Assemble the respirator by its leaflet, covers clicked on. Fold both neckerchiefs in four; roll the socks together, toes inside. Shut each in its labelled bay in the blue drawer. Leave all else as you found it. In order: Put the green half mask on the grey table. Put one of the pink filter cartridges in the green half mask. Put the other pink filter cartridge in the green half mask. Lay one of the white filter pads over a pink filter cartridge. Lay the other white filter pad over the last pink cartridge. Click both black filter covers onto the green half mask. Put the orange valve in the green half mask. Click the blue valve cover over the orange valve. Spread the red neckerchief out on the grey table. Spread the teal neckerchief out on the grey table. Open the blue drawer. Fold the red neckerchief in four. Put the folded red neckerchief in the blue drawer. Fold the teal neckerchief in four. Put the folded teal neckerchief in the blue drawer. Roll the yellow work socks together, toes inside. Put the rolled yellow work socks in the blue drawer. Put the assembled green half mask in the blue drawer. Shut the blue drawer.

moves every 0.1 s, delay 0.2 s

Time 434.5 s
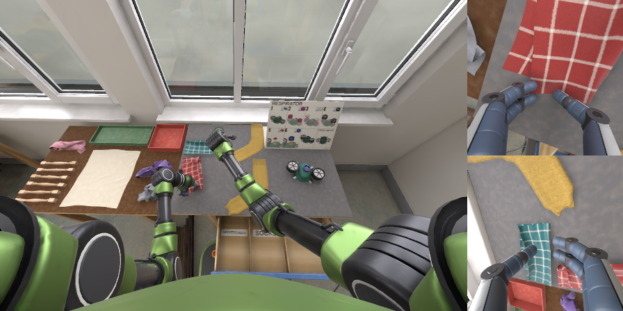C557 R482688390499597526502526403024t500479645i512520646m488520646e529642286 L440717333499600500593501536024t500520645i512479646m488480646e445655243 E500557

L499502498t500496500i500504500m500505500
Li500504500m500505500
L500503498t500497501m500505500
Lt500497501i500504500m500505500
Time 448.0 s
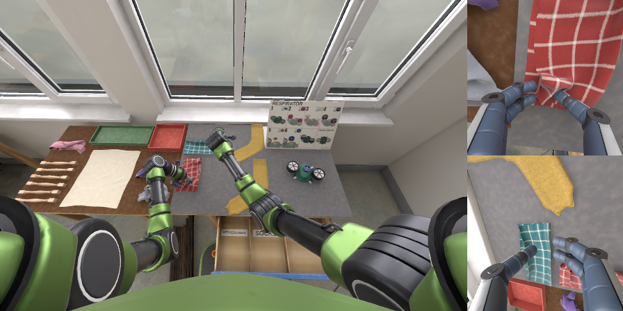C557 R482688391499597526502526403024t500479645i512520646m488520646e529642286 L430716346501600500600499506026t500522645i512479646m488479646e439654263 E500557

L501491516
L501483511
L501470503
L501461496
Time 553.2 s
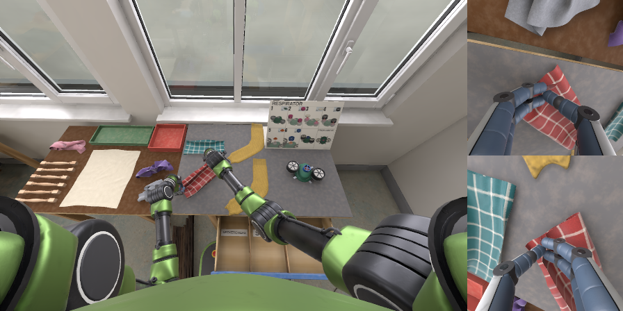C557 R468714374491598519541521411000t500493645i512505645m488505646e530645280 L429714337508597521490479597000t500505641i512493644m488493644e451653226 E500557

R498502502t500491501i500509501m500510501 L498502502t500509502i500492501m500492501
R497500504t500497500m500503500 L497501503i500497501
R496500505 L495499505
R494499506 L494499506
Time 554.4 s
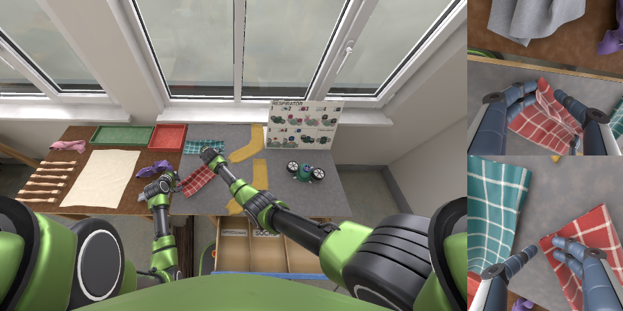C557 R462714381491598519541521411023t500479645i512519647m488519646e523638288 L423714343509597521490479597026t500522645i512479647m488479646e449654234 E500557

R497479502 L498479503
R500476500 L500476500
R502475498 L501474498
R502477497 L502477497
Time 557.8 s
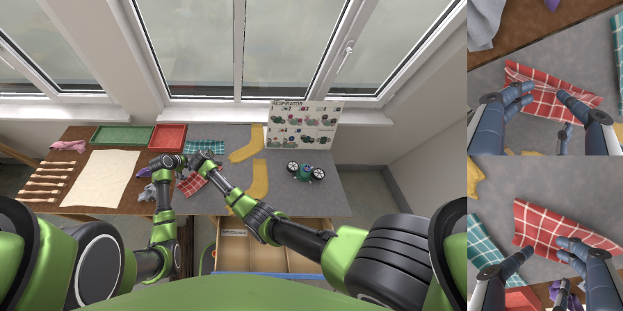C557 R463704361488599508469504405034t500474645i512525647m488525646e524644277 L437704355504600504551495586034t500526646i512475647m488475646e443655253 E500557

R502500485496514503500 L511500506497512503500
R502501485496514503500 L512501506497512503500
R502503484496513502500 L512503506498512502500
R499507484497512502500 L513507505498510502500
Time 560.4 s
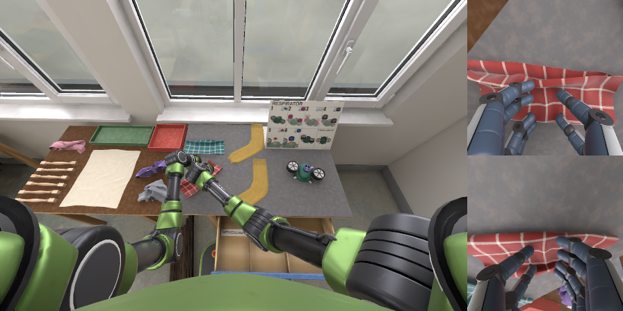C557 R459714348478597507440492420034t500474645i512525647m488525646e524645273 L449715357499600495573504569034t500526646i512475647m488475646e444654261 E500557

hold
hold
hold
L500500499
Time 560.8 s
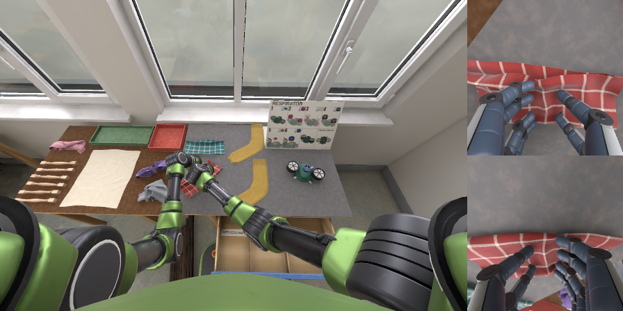C557 R459716348478597507440492420034t500474645i512525647m488525646e524645273 L449716357499600495573504569034t500526646i512475647m488475646e444654261 E500557

R501501500 L500501499
R500502500 L500503499
R500502500 L501503499
R500502499 L501503499
R500502499 Li500499500
R500503499
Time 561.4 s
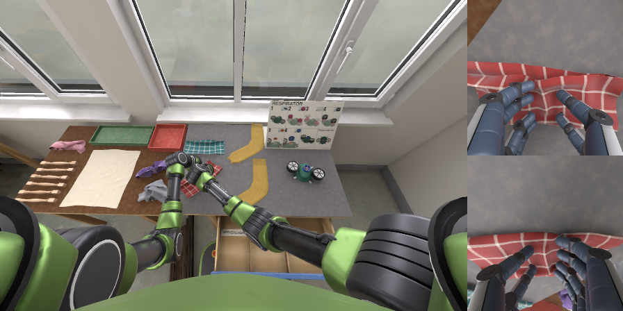C557 R459716349478597507440492420034t500474645i512525647m488525646e524645273 L448717357499600495573504569034t500526646i512475647m488475646e444654262 E500557

hold
hold
Rt500499501
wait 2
Ri500501500 Li500499501
L501503499499500500500
L501503499498500501500
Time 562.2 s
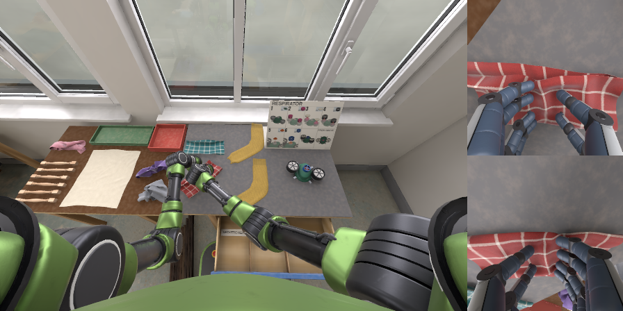C557 R459716349478597508440493420034t500474645i512525647m488525646e523645274 L448717357499600495573504569034t500526645i512475646m488475646e443654262 E500557

Rt500498501 L501503499498500502500m500500501
R500503499500500500500 L501502499498500502500
hold
L500503498
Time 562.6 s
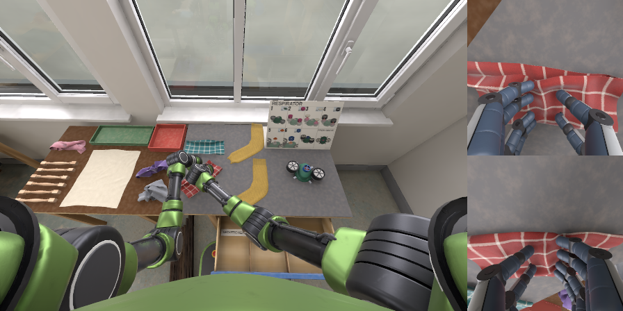C557 R459716349478597508440493420034t500474645i512525646m488525646e523645274 L448717358498600494573506569034t500526645i512474647m488475647e443654263 E500557

R501502499 L500503498
hold
Lt500502501m500500499
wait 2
Rt500505500i500496500m500495500 Lt500496500i500505500m500505500
R500503499i500495500
Rt500505500 Lt500495500i500505500
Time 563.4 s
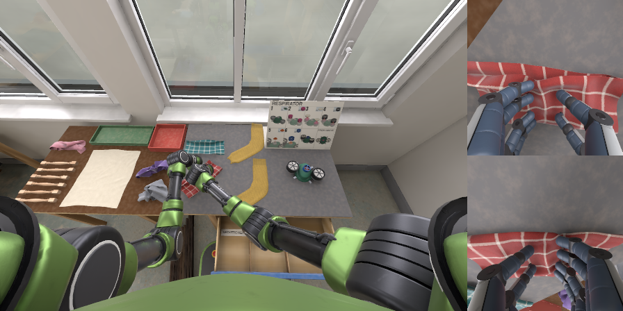C557 R459716349479597508440493420034t500474646i512525646m488525646e523645274 L448717358497600493573506569034t500526645i512475647m488475646e444654263 E500557

Rt500505500i500495500m500495500 L500502498t500496500i500505500m500505500
Rt500505500i500495500 Lt500496500i500505500m500505500
Rt500505500i500495500m500495500 L500502498t500496501i500505500m500505500
Rt500505500i500495500m500495500 L500503498t500496501i500505500m500505500
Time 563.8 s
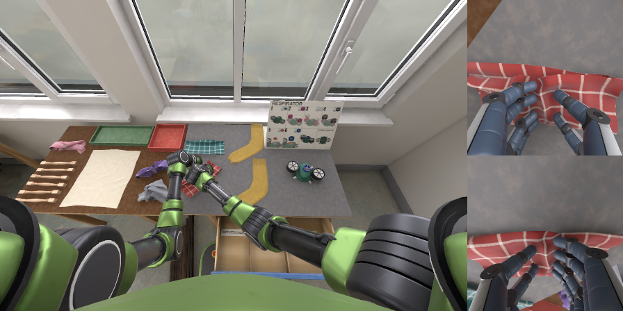C557 R458717349479597508440494420022t500480646i512519647m488518646e523645274 L448717357497600493573506569022t500520645i512481647m488482647e443654263 E500557

R501503498t500505500i500495500m500495500 Lt500496500i500506500m500505500
Rt500505500i500495500m500495500 L500503498t500495500i500506500m500505500
Rt500505500i500495500m500495500 Lt500495500i500506500m500505500
Rt500505500i500495500m500495500 Li500506500m500505500
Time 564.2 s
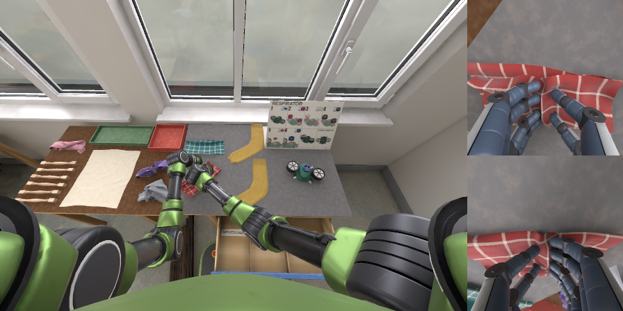C557 R458717349478597508440493420013t500485645i512515647m488514646e523645274 L448717357497600493573506569013t500516645i512486647m488487647e443654263 E500557

Rt500505500i500495500m500495500 Lt500495500i500506500m500505500
Rt500506500i500494500m500495500 Lt500495500i500506500m500506500
Rt500506500m500495500 Lt500494500i500507500m500506500
Rt500507500i500494500m500495500 Lt500494499i500501499m500506499
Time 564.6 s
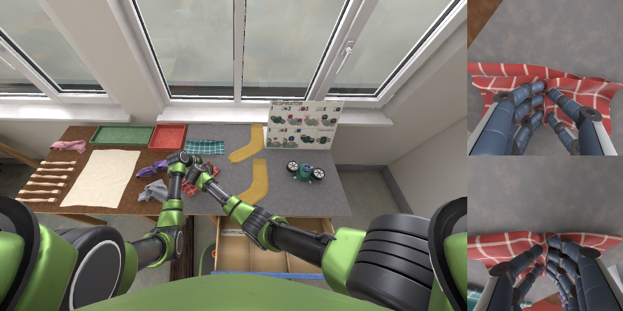C557 R458716349478597507440493420004t500490646i512513647m488508647e523645274 L448717358497600493572507569003t500512646i512491647m488492647e444654263 E500557

Rt500507499i500493499m500494500 Lt500493499i500501499m500506499
Rt500503498i500493499 Lt500498499i500503499m500502499
Rt500503498i500492499 L501502499t500489495i500511496m500509496
Rt500510495i500493497m500493496 Lt500481489i500519492m500517491
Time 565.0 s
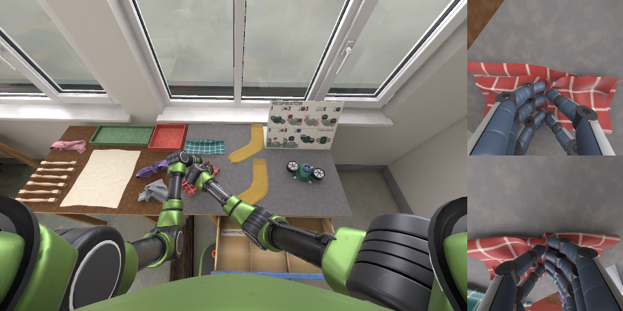C557 R458716349478597507440493420000t500492647i512511648m488506648e523645274 L448717358497600493572507569000t500508646i512491647m488495648e444654264 E500557

Rt500521490i500487494m500486493 Lt500475484i500523488m500522487
R503504499t500529483i500480489m500480488 L501502499m500522488
Rt500530482i500479489m500477487 Li500519490
L500503499
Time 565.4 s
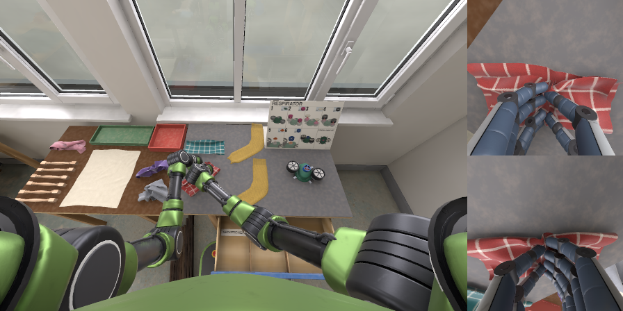C557 R458716349478597508440493420000t500493646i512509647m488505648e523645274 L449717358497600493573507568000t500507645i512496646m488496647e444654264 E500557

Ri500481491 L500502499
hold
R502504498
hold
L500503499
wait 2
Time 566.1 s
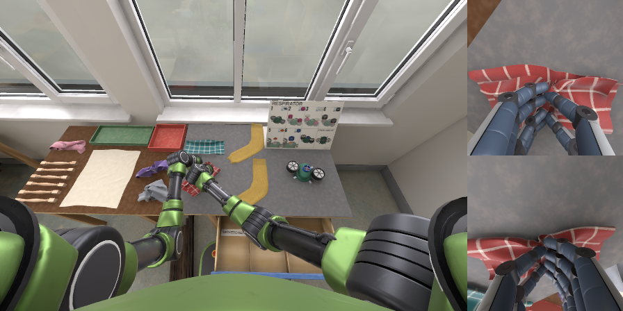C557 R458717349478597508440493420000t500494646i512507646m488506648e523645274 L448717357497600493573507568000t500507645i512496646m488496647e444654263 E500557

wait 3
L500502499
R502503497
hold
L500503499
R502504498
hold
L500502499
hold
hold
L500503499
hold
hold
R502502498 L500501499
R502500498 L500499499
R502497498 L500496499
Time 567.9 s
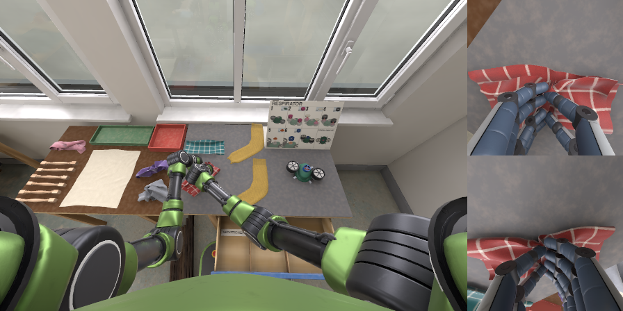C557 R458717350478597508440493420000t500494646i512507646m488506648e523645274 L448717357497600493573507568000t500507645i512496646m488496647e444654263 E500557

R502494497 L501493499
R502492497 L501490499
R502490497 L501489500
R502490498 L500489500
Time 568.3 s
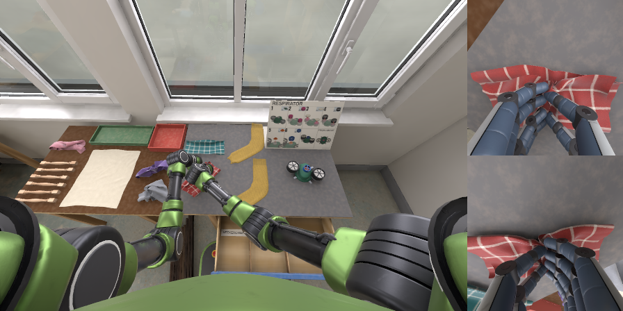C557 R458715350478597508440493420000t500494646i512506646m488506648e523645274 L448715358497600493573507568000t500507644i512496646m488496647e443654264 E500557

R502490498 L500489500
R502491499 L500490500
R502492499 L500490501
R502493499 L500492501
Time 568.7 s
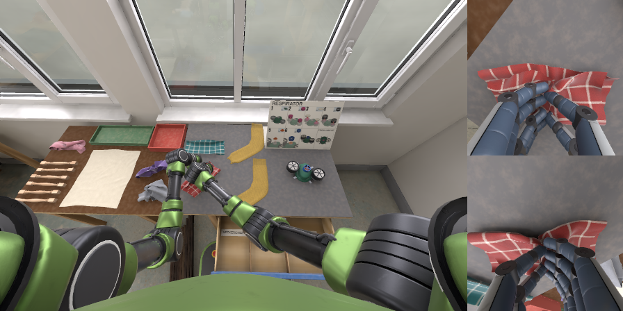C557 R458712349478597508440493420000t500494646i512506646m488506648e524645273 L449712357497600493573507568000t500507644i512496646m488496647e444654262 E500557

R502494498 L500493501
hold
hold
hold
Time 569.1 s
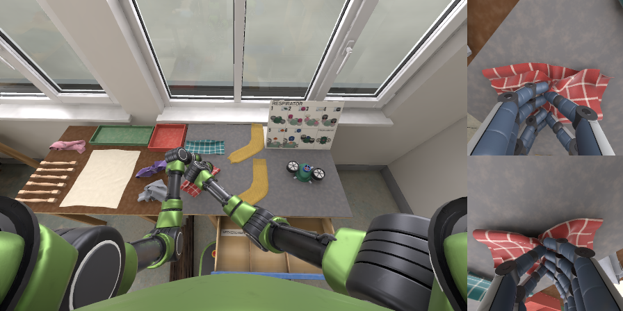C557 R458710349478597508440493420000t500494646i512506646m488506648e524645273 L449710357497600493573507568000t500507645i512496646m488496647e444654262 E500557

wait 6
R502500498 L501499499
R503500497 L503500498
R504501495 L504501497
R505501494 L505502496
R506501493 L506502495
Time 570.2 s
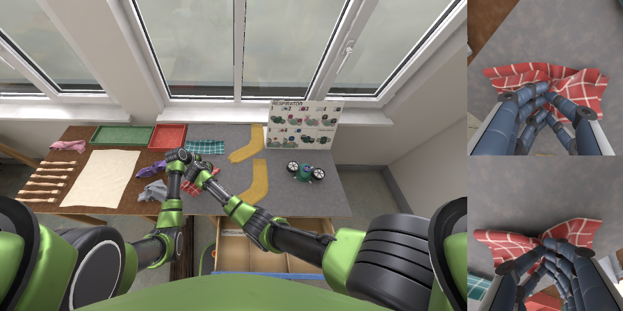C557 R459710349478597508440493420000t500494646i512506646m488506648e524646272 L449710356497600492573507568000t500507644i512496646m488496647e444654262 E500557

R506501494 L506503494
R506501495 L505502495
R504500496 L504502496
R503499497
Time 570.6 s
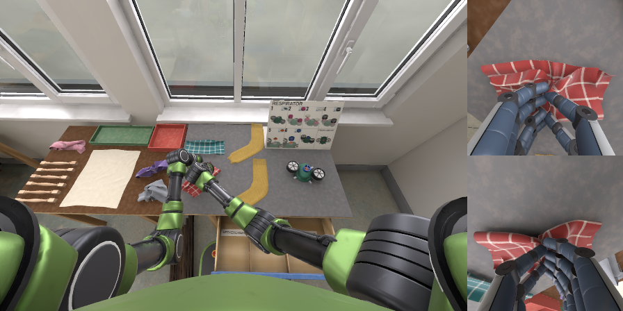C557 R460711347478597508440493420000t500494646i512506646m488506648e526647271 L451711355497600493573507568000t500507644i512496646m488496647e444654260 E500557

hold
hold
hold
hold
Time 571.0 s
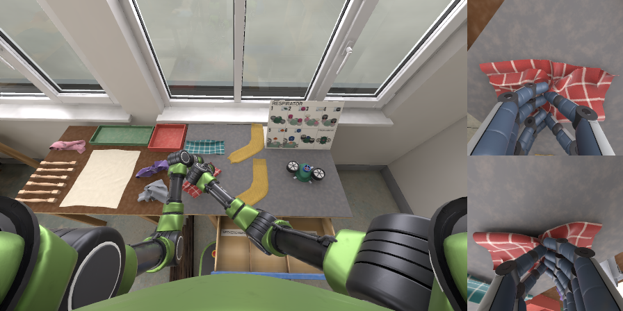C557 R461711346478597508440493420000t500494646i512506646m488506648e526647270 L451712354497600493573507568000t500507644i512496646m488496647e444654259 E500557

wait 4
L500501499t500477487i500518491m500519490
L500502499t500488493i500507495m500508494
L500503500t500506499i500491500m500491499
L500503500t500516501i500482501m500482500
Rt500525485i500484492m500478488 Lt500519502i500481501m500481501
Rt500520490i500488495m500483492 L501500499t500513502i500487501m500487501
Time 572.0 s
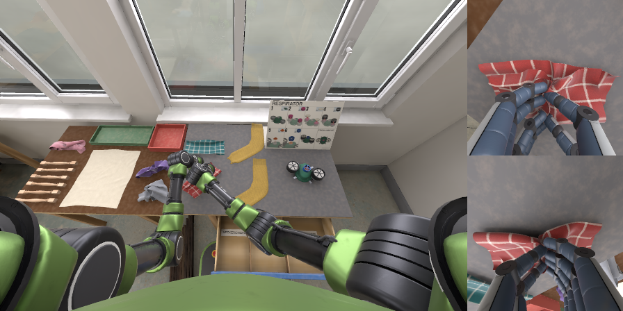C557 R461711346479597508440493420000t500495646i512506646m488506648e527647270 L451713354497600493573507568005t500512644i512489646m488490645e444654260 E500557

Rt500514493i500493497m500487494 L501498499i500495500
L501496499t500501500m500499500
L501493499
L501490499
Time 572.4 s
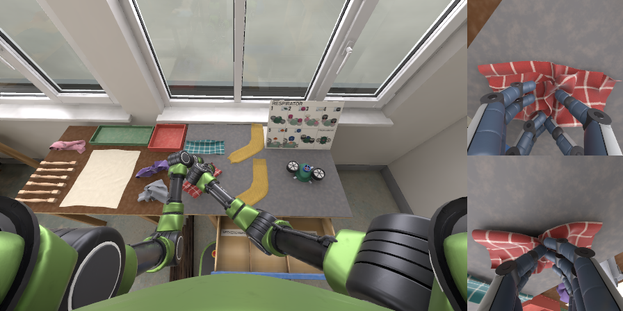C557 R461711346479597508440493420000t500494646i512507646m488506648e527647270 L451713354497600493573507568030t500524646i512477646m488477646e444654260 E500557

L500488499
L499487501
L496488504500498499500
L493491507500495498500
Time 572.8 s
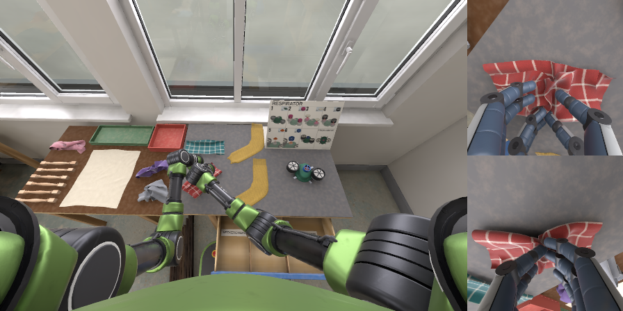C557 R461711346479597508440493420000t500494646i512507646m488506648e527647270 L451709354497600493573507568030t500524645i512477646m488477646e444654260 E500557

L490495510500493498500
L488497512501492498500
L489498512501493498500
L490498511501495499500
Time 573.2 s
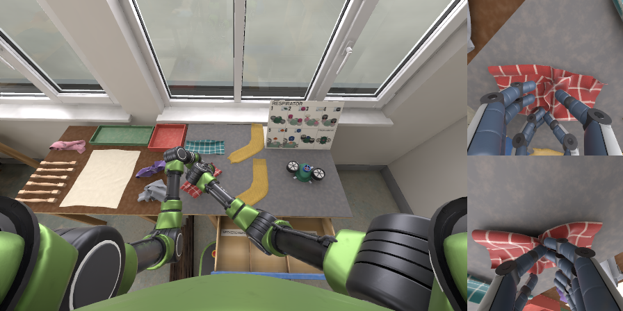C557 R461711346478597508440493420000t500494646i512507646m488506648e526647270 L448707357500600493568505573030t500524645i512477646m488477646e443654262 E500557

L494499507500497499500
hold
hold
L500499499
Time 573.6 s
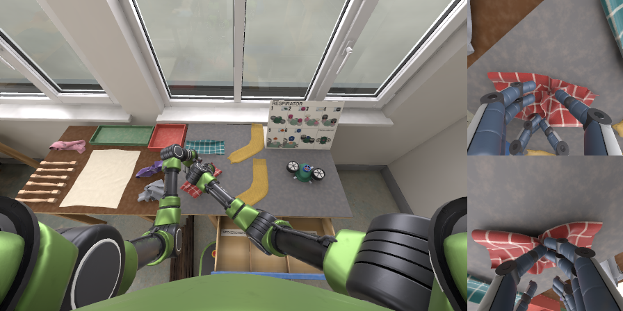C557 R461711346478597508440493420000t500494646i512507646m488506648e527647270 L445707361502600493564504576030t500524645i512477646m488477646e443653265 E500557

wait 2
L501500499501501501500
L501500500501502501500
L501501500501504501500
L501502500501505501500
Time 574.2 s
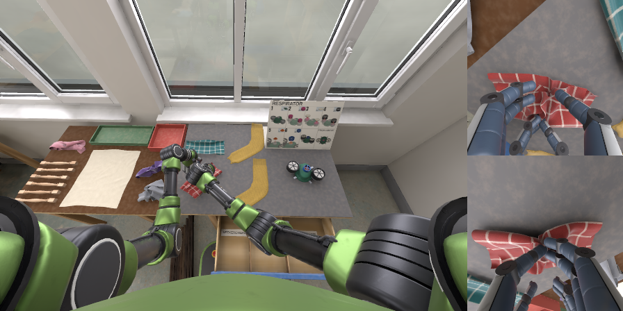C557 R461711346479597508440493420000t500494646i512507646m488506648e527647270 L445707361501600494565504576030t500524645i512477646m488477646e443653265 E500557

L501502499501506501500
L500502499501506501500
L500502499501506501500
L500502500502506502500
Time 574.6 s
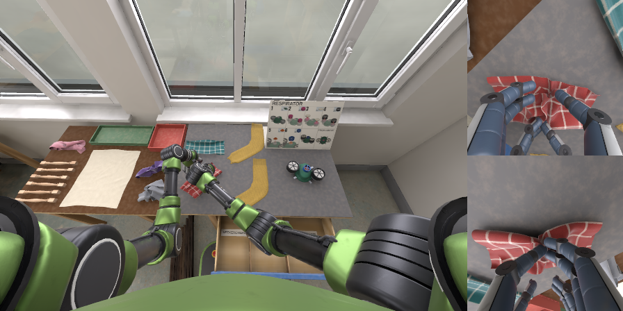C557 R461711346479597508440493420000t500494646i512507646m488506648e527647270 L445708361500600495570504572030t500524645i512477646m488477646e443653265 E500557

L501502500502506502500
L501502500502506501500
L501502499501506501500
L500502500501506501500
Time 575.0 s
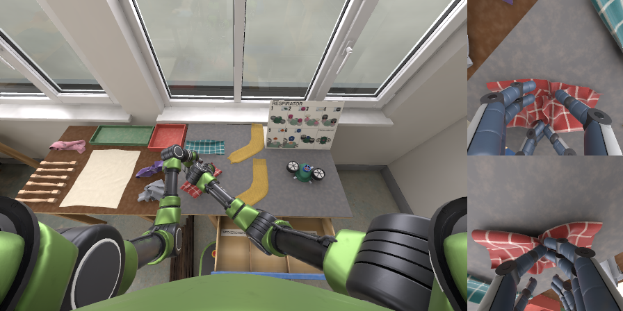C557 R461711346478597508440493420000t500494646i512507646m488506648e527647270 L445709361498600497575504566030t500524645i512477646m488477646e443653265 E500557

L500502500501506501500
L500502500502506501500
L501503499502506501500
L501503499502506502500
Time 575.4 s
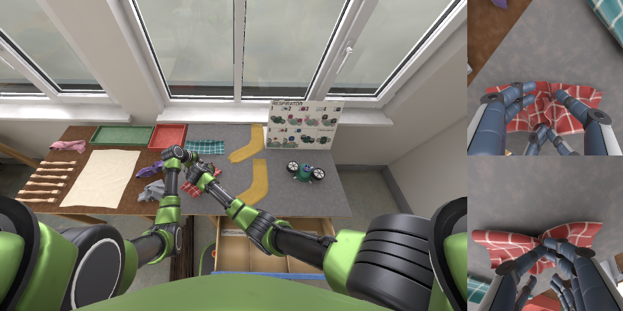C557 R461711346479597508440493420000t500494646i512507646m488506648e527647270 L445710361497600498579504561030t500524645i512477646m488477646e443653265 E500557

L501504499501506502500
L501505500501506501500
L501508500501505501500
L500510499
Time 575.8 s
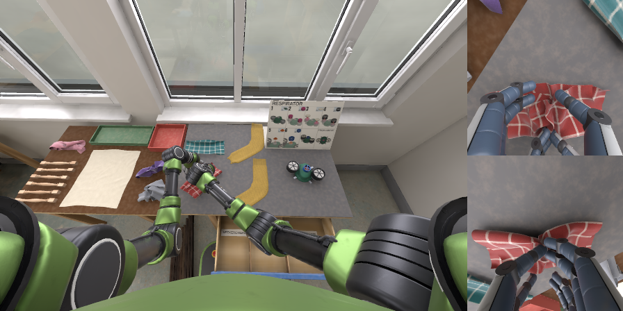C557 R461711346478597508440493420000t500494646i512507646m488506648e527647270 L445712361495600500583504555030t500524645i512477646m488477646e443653265 E500557

L500510499
L500508499
L501505499
L501502499
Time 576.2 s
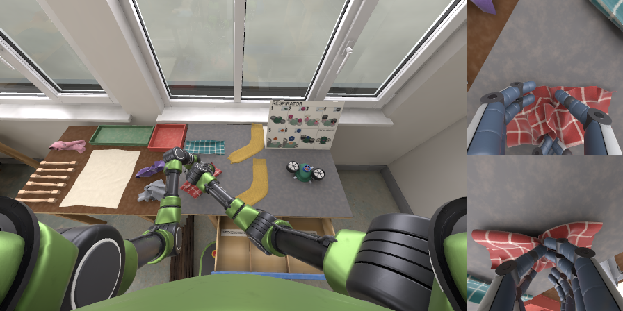C557 R461711346479597508440493420000t500494646i512507646m488506648e527647270 L445716361494600501585504553030t500524645i512477646m488477646e443653266 E500557

hold
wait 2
L501501499
L501502499
L500503499
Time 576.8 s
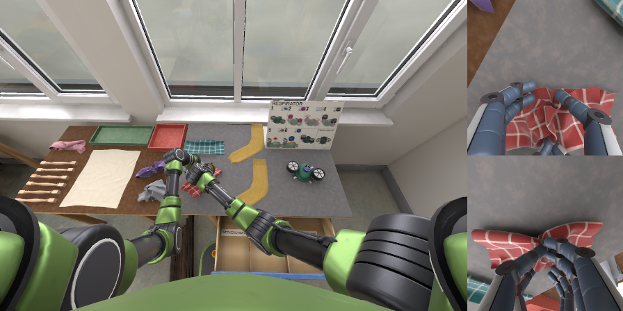C557 R461711346479597508440493420000t500494646i512507646m488506648e527647270 L445716361494600501585504553030t500524645i512477646m488477646e443653266 E500557

L500503499
L500504499
hold
L500503499
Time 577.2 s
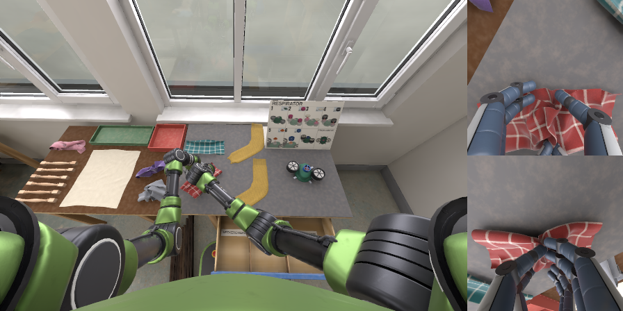C557 R461711346478597508440493420000t500494646i512507646m488506648e527647270 L445717362495600501585504553029t500524645i512477646m488477646e443653266 E500557

Lt500500501
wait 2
Lt500501501
L500503498500500499500
hold
Lt500502501
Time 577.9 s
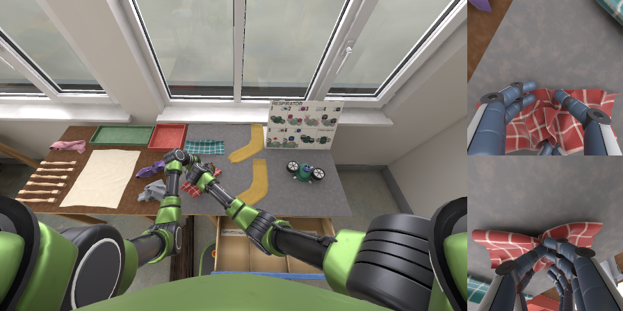C557 R461711347478597508440493420000t500494646i512507646m488506648e526647271 L444717362495600502585503553028t500523645i512477646m488477646e442653266 E500557

hold
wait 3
Lt500495500i500504500m500505500
hold
Lt500495500i500504500m500505500
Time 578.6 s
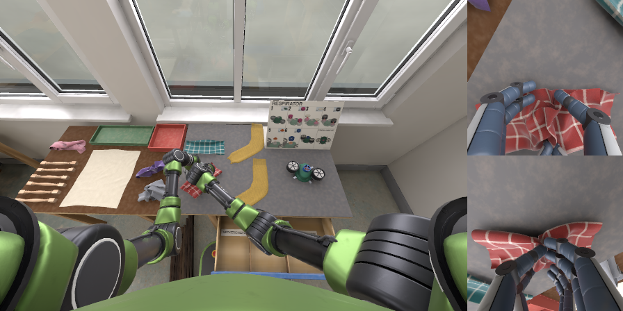C557 R461711347478597508440493420000t500494646i512507646m488506648e526647271 L445717362496600502585502553028t500523646i512478646m488478646e442653266 E500557

Lt500495500i500504500m500505500
Lt500496500i500504500m500505500
Lt500496500i500504500m500505500
Lt500496500i500504500m500505500
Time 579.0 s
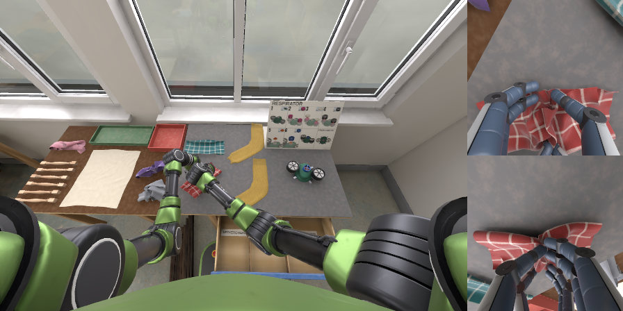C557 R461711346478597508440493420000t500494646i512507646m488506648e526647271 L444717362496600502585502553015t500516645i512483646m488484646e442653266 E500557

Lt500496500i500504500m500504500
L500503499i500504500m500504500
Lt500497500i500504500m500504500
Lt500497501i500504500m500504501
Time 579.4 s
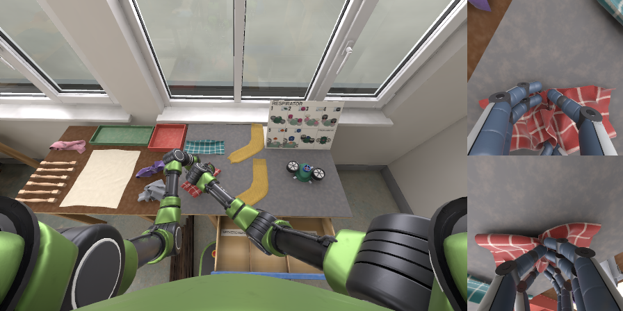C557 R461711346478597508440493420000t500494646i512507646m488506648e526647271 L444717362496600502585502553006t500511645i512488646m488489646e442653266 E500557

L501503498t500497501i500505500m500504501
Lt500497501i500505500m500504501
Lt500496500i500505500m500505500
Lt500495500i500505500m500505500
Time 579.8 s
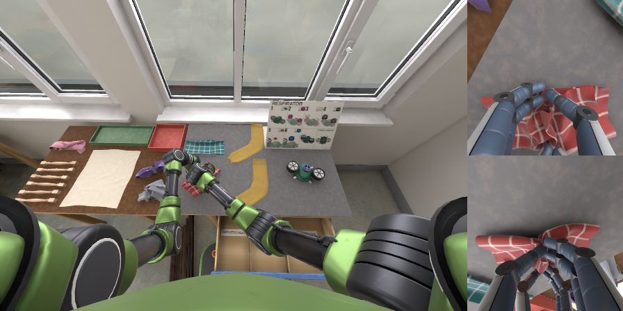C557 R461711347478597508440493420000t500494646i512507646m488506648e526647271 L444717362496600502585502553000t500508645i512493647m488494647e442653266 E500557

Lt500499500i500505500m500501500
L500503498t500498499i500501500m500502499
Lt500488494i500507496m500510495
Lt500479489i500514492m500517492
Lt500473484i500519489m500522489
